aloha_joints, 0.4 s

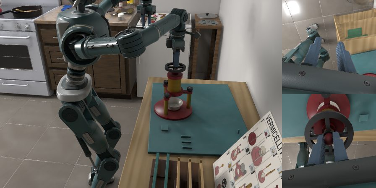R joints 113 47 -99 99 -74 96 -129, 461 -223 1115, -1 -1 -100, 1 -100 1, 16. L joints 119 74 -97 115 -73 106 -82, 367 337 1134, 0 0 -100, 82 -58 0, 31. Torso joints 430. Base. Camera 249 -1336 1608, 4 86 -50, 100 -5 -1
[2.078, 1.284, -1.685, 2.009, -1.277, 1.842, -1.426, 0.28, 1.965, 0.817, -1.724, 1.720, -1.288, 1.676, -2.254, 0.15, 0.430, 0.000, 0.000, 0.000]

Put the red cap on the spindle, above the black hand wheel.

[2.077, 1.280, -1.686, 2.005, -1.277, 1.841, -1.427, 0.28, 1.945, 0.820, -1.730, 1.726, -1.303, 1.658, -2.254, 0.00, 0.430, 0.000, 0.000, 0.000]
